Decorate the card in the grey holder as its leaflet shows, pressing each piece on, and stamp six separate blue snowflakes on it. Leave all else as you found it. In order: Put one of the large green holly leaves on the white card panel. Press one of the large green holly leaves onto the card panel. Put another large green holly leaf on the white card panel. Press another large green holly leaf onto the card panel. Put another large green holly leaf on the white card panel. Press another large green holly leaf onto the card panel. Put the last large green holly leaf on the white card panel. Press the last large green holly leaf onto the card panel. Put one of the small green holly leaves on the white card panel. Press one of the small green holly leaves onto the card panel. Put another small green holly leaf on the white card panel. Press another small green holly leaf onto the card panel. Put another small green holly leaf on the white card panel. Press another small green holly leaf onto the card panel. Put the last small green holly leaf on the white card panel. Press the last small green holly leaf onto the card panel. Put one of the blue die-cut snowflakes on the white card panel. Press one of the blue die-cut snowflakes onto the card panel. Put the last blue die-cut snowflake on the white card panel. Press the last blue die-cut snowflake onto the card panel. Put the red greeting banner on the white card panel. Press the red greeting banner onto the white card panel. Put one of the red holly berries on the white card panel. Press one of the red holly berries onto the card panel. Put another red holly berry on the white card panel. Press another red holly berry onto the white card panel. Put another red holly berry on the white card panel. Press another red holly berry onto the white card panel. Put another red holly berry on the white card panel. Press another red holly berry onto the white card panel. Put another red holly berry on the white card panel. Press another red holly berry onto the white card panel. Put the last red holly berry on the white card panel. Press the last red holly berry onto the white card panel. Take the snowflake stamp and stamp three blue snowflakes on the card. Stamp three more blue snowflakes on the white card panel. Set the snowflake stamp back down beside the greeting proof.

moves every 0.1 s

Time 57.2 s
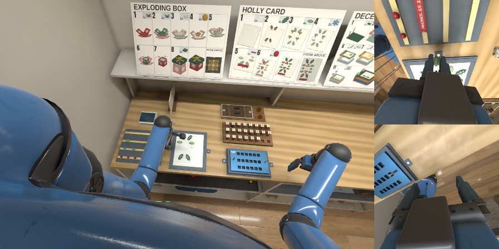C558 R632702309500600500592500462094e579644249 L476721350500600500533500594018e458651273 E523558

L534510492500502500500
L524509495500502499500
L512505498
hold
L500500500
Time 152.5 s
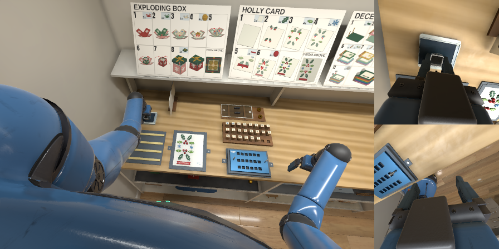C558 R632703309500600500592500462094e579644249 L437723401502598521600500491030e447634317 E523558

L500502500
L500495500
L502487498
L510486491
L519490483
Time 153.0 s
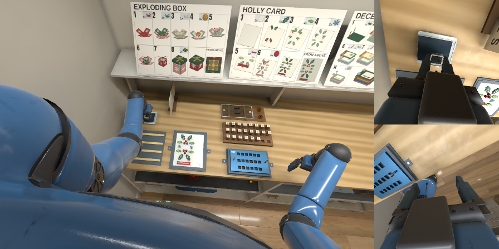C558 R632702308500600500592500462094e580644248 L440719398502598521600500491030e449637311 E523558

L528492475
L535493470
L537495468
L537497468
L537500468
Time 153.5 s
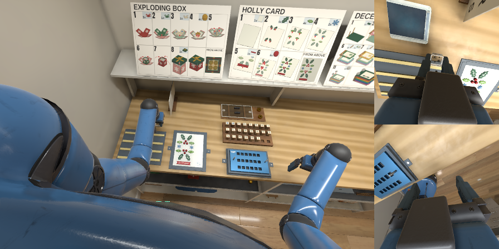C558 R632703309500600500592500462094e579644249 L459716382501598521600500491030e456647292 E523558

L537501468
L537501468
L537501468
L537502468
L537502468
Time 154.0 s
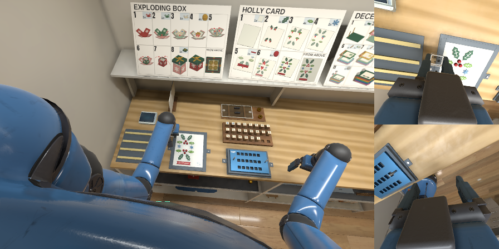C558 R632703309500600500592500462094e579644249 L480717364501598521600500491030e459651276 E523558

L537503468
L536504469
L536505469
L537506469
L537508468
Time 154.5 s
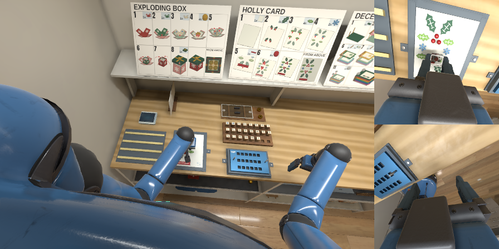C558 R632702309500600500592500462094e579644249 L501719347501598521600501491030e458652267 E523558

L536510469
L529509475
L520508483
L510508491
L503508498
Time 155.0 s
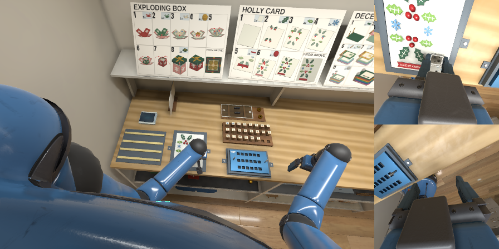C558 R632703309500600500592500462094e579644249 L512725336502598521600500491030e459652266 E523558

L501508500
L500506500
L500504500
hold
hold
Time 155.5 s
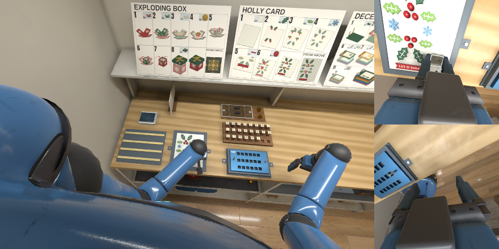C558 R632702309500600500592500462094e580644249 L513726337502598521600500491030e459652267 E523558

hold
L500495500
L498487501
L490486508
L480490516
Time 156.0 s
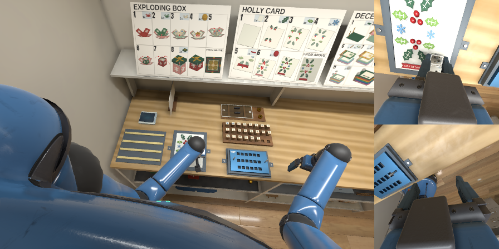C558 R632703309500600500592500462094e579644249 L509721339502598521600500491030e458652266 E523558

L472491524
L466491530
L463492532
L463494532
L463496532
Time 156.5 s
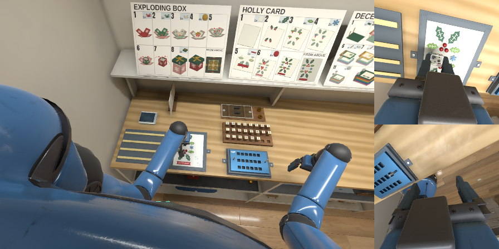C558 R632702309500600500592500462094e579644249 L490717356503598520600499491030e459652269 E523558

L463497532
L463497532
L463498532
L463498532
L463498532
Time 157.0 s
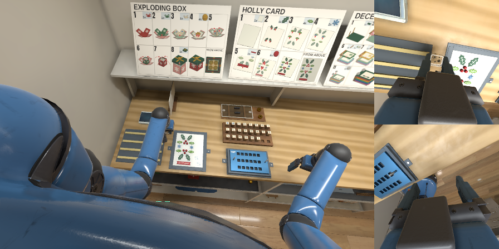C558 R632702309500600500592500462094e579644249 L469716373502598520600499491030e458650281 E523558

L463499532
L463500532
L464501532
L464502531
L463504531
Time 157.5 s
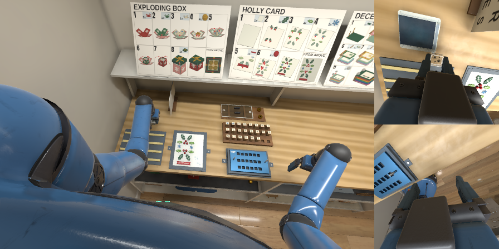C558 R632703309500600500592500462094e579644249 L449718391502598520600500491030e454644299 E523558

L464506530
L471506525
L480504518
L490502509
hold
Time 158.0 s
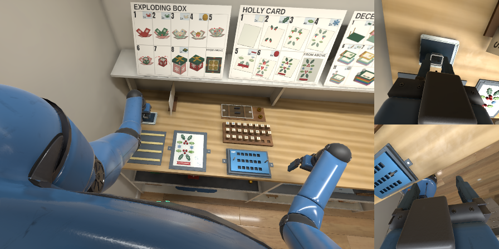C558 R632702309500600500592500462094e580644249 L437720401502598520600500491030e448635315 E523558

hold
hold
hold
L499505499
L499509499
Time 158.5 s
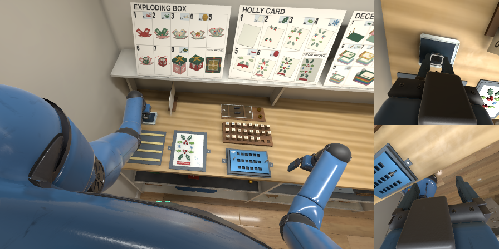C558 R632703309500600500592500462094e579644249 L437722401502598520600500491030e447635315 E523558

L500507499
L500503500500500500510
L500501500500500500507
hold
hold
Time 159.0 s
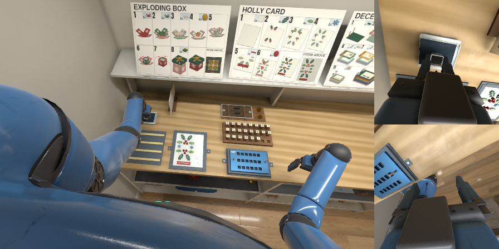C558 R632703309500600500592500462094e579644249 L437723401502598521600500491033e447634316 E523558

hold
hold
L500500499500500500463
hold
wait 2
L500500500
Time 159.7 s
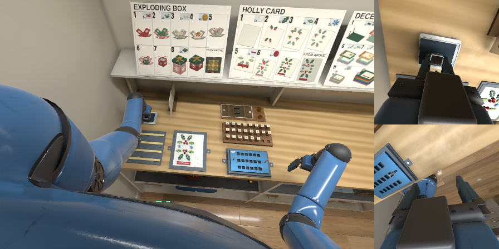C558 R632703309500600500592500462094e579644249 L437723401502598521600500491030e447634316 E523558

L500502500
L500503500
hold
L500502500
L500495500
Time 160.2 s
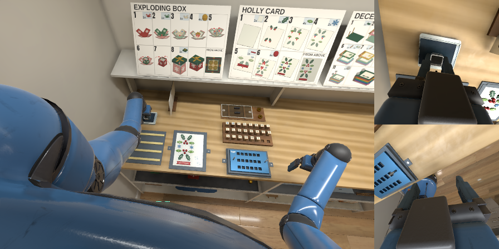C558 R632703309500600500592500462094e579644249 L437723401502598521600500491030e447634317 E523558

L502487499
L510486493
L520490485
L530492477
L537493473
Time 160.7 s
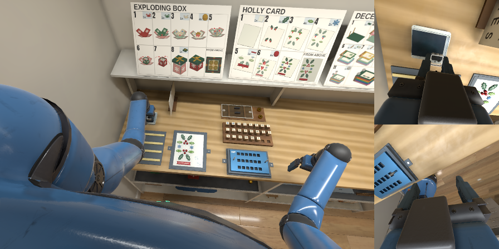C558 R632702309500600500592500462094e580644249 L445718395502598521600500491030e452641305 E523558

L540495472
L539497472
L539499472
L539501473
L539501472
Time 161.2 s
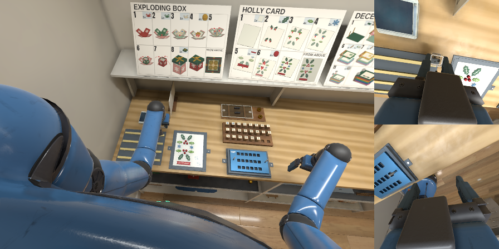C558 R632703309500600500592500462094e579644249 L467716379501598521600500491030e458648288 E523558

L539501472
L539502472
L539502472
L539503472
L538504472
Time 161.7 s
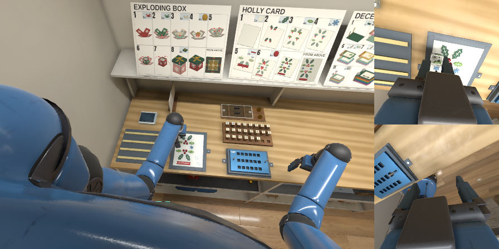C558 R632703309500600500592500462094e579644249 L489717364501598521600500491030e461651277 E523558

L538504473
L539506472
L539508472
L538510473
L531509478
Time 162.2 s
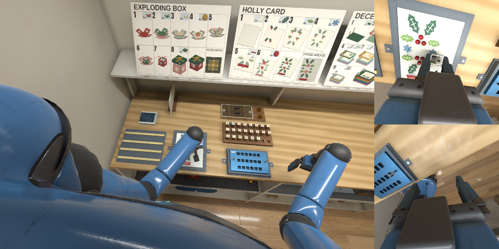C558 R632703309500600500592500462094e579644249 L511721348501598521600501491030e463651273 E523558

L521508485
L511508492
L503508498
L500507501
L500506501
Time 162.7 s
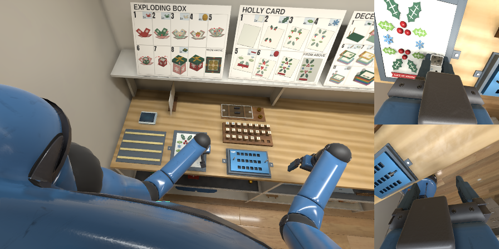C558 R632703309500600500592500462094e579644249 L517726344502598521600500491030e465651273 E523558

L500504500
hold
hold
L500495500
L498487501
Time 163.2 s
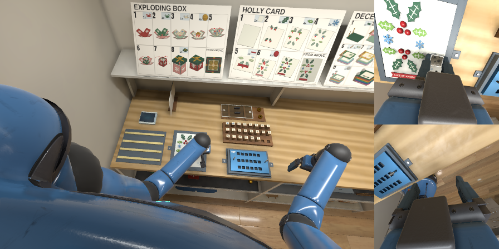C558 R632703309500600500592500462094e579644249 L517725344502598521600500491030e465651273 E523558

L490486507
L479490514
L469491521
L463491526
L461493528
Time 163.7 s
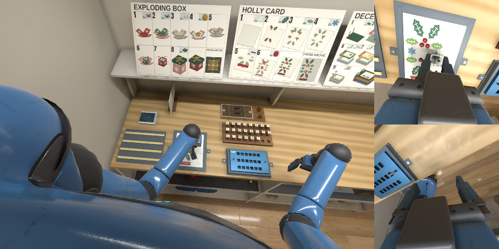C558 R632702309500600500592500462094e579644249 L504719354502598520600499491030e462651274 E523558

L461494528
L461495528
L461496528
L461498528
L461499528
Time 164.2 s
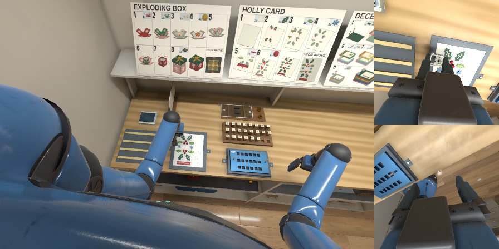C558 R632703309500600500592500462094e579644249 L482717369502598520600499491030e460650280 E523558

L461498528
L461498528
L461499528
L462500528
L461501527
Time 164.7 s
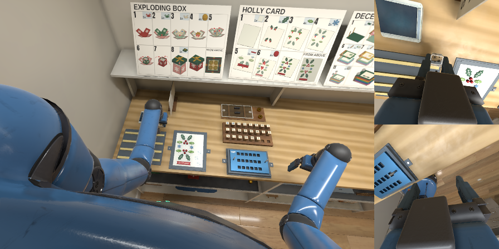C558 R632703309500600500592500462094e579644249 L460717385502598520600499491030e456646294 E523558

L461502527
L461504528
L463506527
L470506521
L478504515
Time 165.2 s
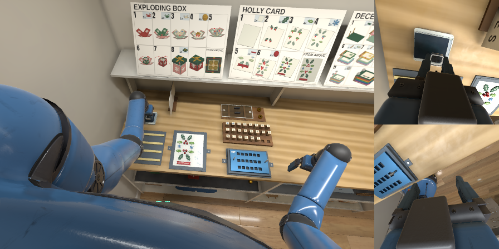C558 R632702309500600500592500462094e580644249 L440720399502598520600499491030e449637311 E523558

L489502508
hold
hold
hold
hold
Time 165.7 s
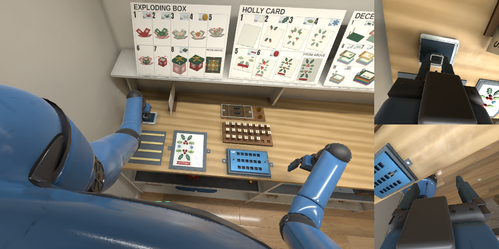C558 R632703309500600500592500462094e579644249 L437720401502598521600500491030e447635315 E523558

hold
L499505500
L499509499
L500506499
L500503500500500500510
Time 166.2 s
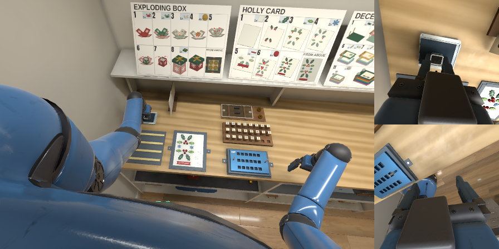C558 R632703309500600500592500462094e579644249 L437723401502598521600500491030e447634316 E523558

L500501500500500500507
hold
hold
hold
L500500499500500500463
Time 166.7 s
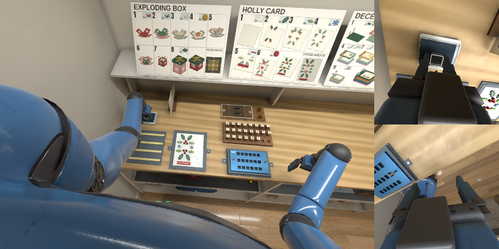C558 R632703309500600500592500462094e579644249 L437723401502598521600500491031e447634316 E523558

hold
hold
hold
L500501500
L500503500
L500504500
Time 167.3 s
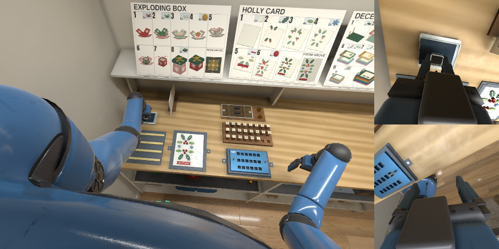C558 R632703309500600500592500462094e579644249 L437723401502598521600500491030e447634317 E523558

hold
L500499500
L500491500
L506485497
L516487489
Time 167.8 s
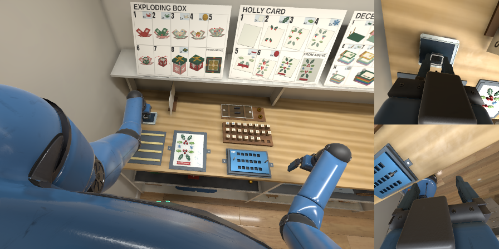C558 R632703308500600500592500462094e580644248 L438720400502598521600500491030e448636313 E523558

L528491481
L537492476
L542494474
L543497473
L543499473
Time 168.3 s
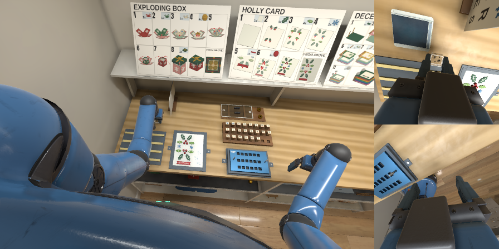C558 R632703309500600500592500462094e579644249 L458716388501598521600500491030e456645297 E523558

L542500474
L542501474
L542502473
L543502473
L543503473
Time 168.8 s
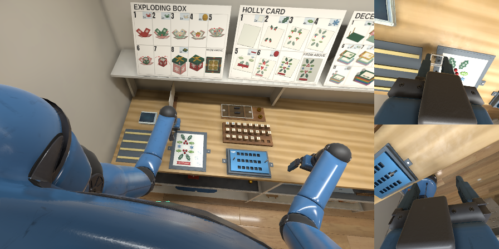C558 R632702309500600500592500462094e579644249 L482717373501598521600500491030e461649284 E523558

L542504473
L542505474
L542507474
L542509473
L537510476
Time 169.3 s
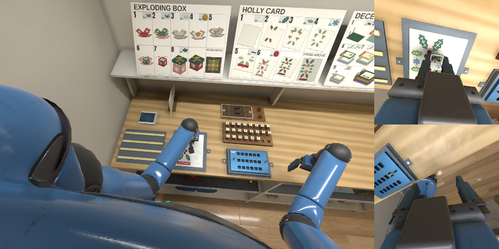C558 R632702309500600500592500462094e579644249 L506720358501598521600500491030e465650278 E523558

L529510482
L518508489
L507508495
L501508499
L500507501
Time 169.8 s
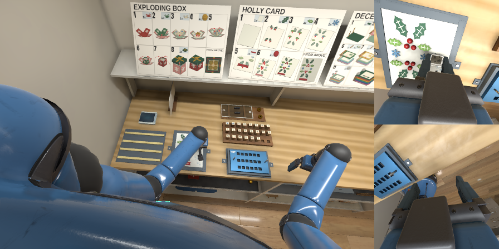C558 R632703309500600500592500462094e579644249 L514726352502598520600500491030e467650278 E523558

L500505501
hold
hold
hold
L500496500
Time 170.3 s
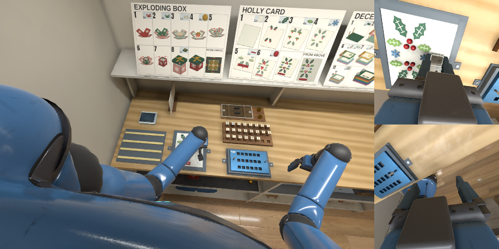C558 R632703309500600500592500462094e580644249 L515726353502598521600500491030e467650279 E523558

L498488501
L489485508
L477488514
L466490520
L460491524
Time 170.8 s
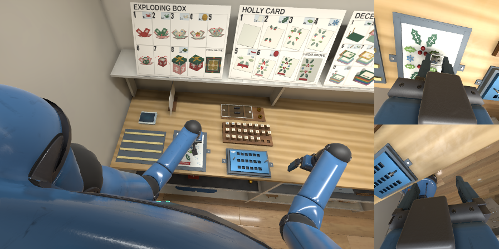C558 R632702309500600500592500462094e579644249 L505719359502598520600500491030e464650278 E523558

L458493526
L457494528
L457496527
L458497527
L458498527
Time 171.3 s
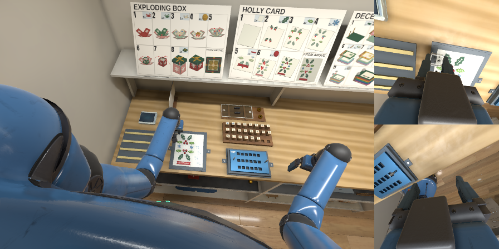C558 R632703309500600500592500462094e579644249 L481717373502598520600499491030e461649284 E523558

L458498527
L457499526
L457499527
L458500527
L458502527
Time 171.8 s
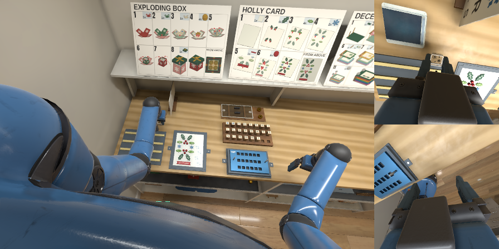C558 R632702309500600500592500462094e579644249 L457717388502598520600499491030e456645298 E523558

L458504526
L459506525
L466506521
L476505515
L488502507
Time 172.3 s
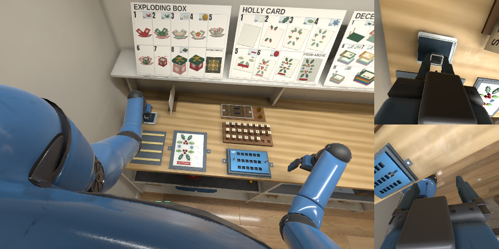C558 R632702309500600500592500462094e580644249 L438720400502598520600500491030e448636314 E523558

hold
hold
hold
hold
hold
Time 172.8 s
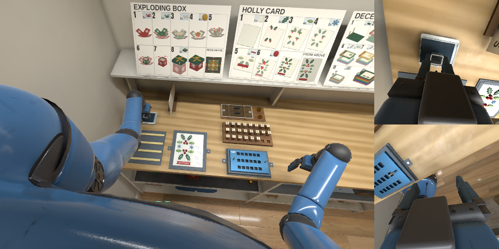C558 R632703309500600500592500462094e579644249 L437720401502598521600500491030e447635315 E523558

L500505500
L500509499
L500507499
L500504500500500500510
L500501500500500500507
